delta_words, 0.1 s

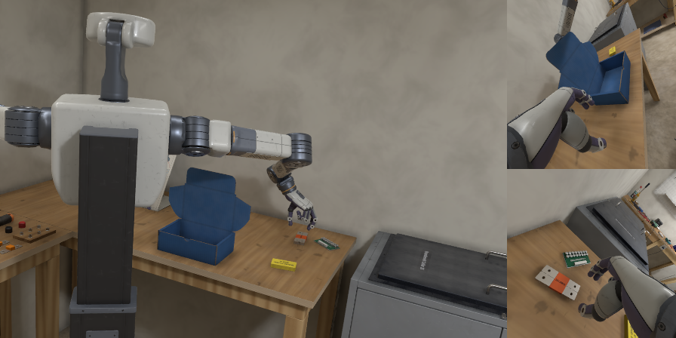R 250 698 1876, -1 100 0, 97 1 -24, 56, tips 15 11 124, 24 82 125, 6 82 125, -10 40 67, -21 39 60. L -350 651 1765, 20 98 5, -96 21 -20, 70, tips 15 -5 125, 24 -89 125, 6 -89 125, -10 -40 66, -21 -39 60. Base. Camera 1630, 3 26 97, 99 -10 0

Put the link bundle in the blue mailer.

R right 20 down 9 away 49 tipaway 0 open 1t500500500i500500500m500500500r500500500l500500500 L away 1 tipaway 0 open 1t500500500i500500500m500500500r500500500l500500500 B500500500
